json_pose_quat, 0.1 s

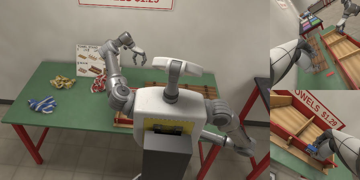R 390 -178 74, 1 0 -100, 100 3 1, 13, tips 16 35 135, 25 63 136, 6 64 135, -11 63 131. L 743 190 342, -14 -1 -99, -5 100 0, 34, tips 14 -26 134, 25 -76 135, 7 -76 135, -11 -76 132. Base. Camera -608 98 1363, 71 6 -70, 10 -99 1
{"right": {"position": [0.390, -0.178, 0.074], "rotation": [0.003, 0.696, 0.718, 0.000], "gripper": 0.013, "thumb": [0.016, 0.035, 0.135], "index": [0.025, 0.063, 0.136], "middle": [0.006, 0.064, 0.135], "ring": [-0.011, 0.063, 0.131]}, "left": {"position": [0.743, 0.190, 0.342], "rotation": [0.070, 0.026, -0.997, 0.003], "gripper": 0.034, "thumb": [0.014, -0.026, 0.134], "index": [0.025, -0.076, 0.135], "middle": [0.007, -0.076, 0.135], "ring": [-0.011, -0.076, 0.132]}, "base": [0.000, 0.000, 0.000]}

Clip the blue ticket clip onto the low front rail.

{"right": {"position": [0.390, -0.178, 0.069], "gripper": 0.000, "thumb": [0.017, 0.050, 0.130], "index": [0.023, 0.052, 0.132], "middle": [0.006, 0.063, 0.135], "ring": [-0.011, 0.059, 0.130]}, "left": {"thumb": [0.015, -0.026, 0.134], "middle": [0.007, -0.075, 0.135]}}
